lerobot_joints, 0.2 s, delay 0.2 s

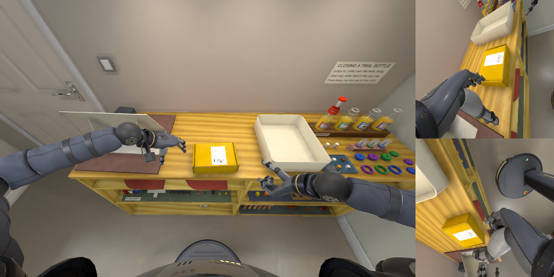R joints 37 84 -71 138 50 -36 -145, 398 -213 1033, 77 57 -28, -34 -1 -94, 49, tips 15 3 124, 15 91 126, 6 43 74, -10 40 66, -22 39 60. L joints 64 57 -79 115 69 -49 6, 479 152 1024, 0 0 -100, -61 80 0, 94, tips 15 7 124, 21 -101 126, 4 -101 125, -13 -101 121, -28 -101 104. Torso joints 830. Base. Head 0 49. Camera 127 1 1539, 66 0 -75, 0 -100 0
{"right_j1.pos": 36.8, "right_j2.pos": 84.1, "right_j3.pos": -70.6, "right_j4.pos": 138.5, "right_j5.pos": 49.6, "right_j6.pos": -35.6, "right_j7.pos": -145.2, "right_grip.pos": 51, "right_thumb_x.pos": 15.4, "right_thumb_y.pos": 3.0, "right_thumb_z.pos": 124.3, "right_index_x.pos": 15.1, "right_index_y.pos": 90.9, "right_index_z.pos": 125.8, "right_middle_x.pos": 6.2, "right_middle_y.pos": 43.3, "right_middle_z.pos": 74.0, "right_ring_x.pos": -10.1, "right_ring_y.pos": 40.5, "right_ring_z.pos": 66.0, "right_little_x.pos": -21.6, "right_little_y.pos": 39.2, "right_little_z.pos": 59.8, "left_j1.pos": 63.7, "left_j2.pos": 57.4, "left_j3.pos": -79.1, "left_j4.pos": 115.5, "left_j5.pos": 68.8, "left_j6.pos": -48.9, "left_j7.pos": 6.2, "left_grip.pos": 97, "left_thumb_x.pos": 15.1, "left_thumb_y.pos": 7.5, "left_thumb_z.pos": 124.4, "left_index_x.pos": 21.3, "left_index_y.pos": -101.3, "left_index_z.pos": 125.5, "left_middle_x.pos": 4.3, "left_middle_y.pos": -100.7, "left_middle_z.pos": 125.2, "left_ring_x.pos": -12.7, "left_ring_y.pos": -101.3, "left_ring_z.pos": 121.3, "left_little_x.pos": -28.0, "left_little_y.pos": -100.5, "left_little_z.pos": 104.4, "t1.pos": 830.3, "forward.pos": 0.0, "left.pos": 0.0, "turn_left.pos": 0.0, "pan.pos": 0.1, "tilt.pos": 48.7}

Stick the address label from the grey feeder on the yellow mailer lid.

{"right_j1.pos": 36.7, "right_j2.pos": 84.0, "right_j3.pos": -70.6, "right_j4.pos": 138.4, "right_j5.pos": 49.6, "right_j6.pos": -35.6, "right_j7.pos": -145.3, "right_grip.pos": 51, "right_thumb_x.pos": 15.3, "right_thumb_y.pos": 3.1, "right_thumb_z.pos": 124.3, "right_index_x.pos": 15.2, "right_index_y.pos": 91.1, "right_index_z.pos": 125.8, "right_middle_x.pos": 6.2, "right_middle_y.pos": 43.4, "right_middle_z.pos": 73.7, "right_ring_x.pos": -10.1, "right_ring_y.pos": 40.5, "right_ring_z.pos": 66.2, "right_little_x.pos": -21.4, "right_little_y.pos": 39.3, "right_little_z.pos": 59.8, "left_j1.pos": 63.7, "left_j2.pos": 57.1, "left_j3.pos": -79.0, "left_j4.pos": 115.2, "left_j5.pos": 68.7, "left_j6.pos": -49.0, "left_j7.pos": 6.6, "left_grip.pos": 97, "left_thumb_x.pos": 15.1, "left_thumb_y.pos": 7.5, "left_thumb_z.pos": 124.5, "left_index_x.pos": 21.3, "left_index_y.pos": -101.3, "left_index_z.pos": 125.6, "left_middle_x.pos": 4.4, "left_middle_y.pos": -100.9, "left_middle_z.pos": 125.2, "left_ring_x.pos": -12.7, "left_ring_y.pos": -101.5, "left_ring_z.pos": 121.3, "left_little_x.pos": -27.8, "left_little_y.pos": -99.9, "left_little_z.pos": 105.1, "t1.pos": 830.3, "forward.pos": 0.0, "left.pos": 0.0, "turn_left.pos": 0.0, "pan.pos": 0.1, "tilt.pos": 48.7}
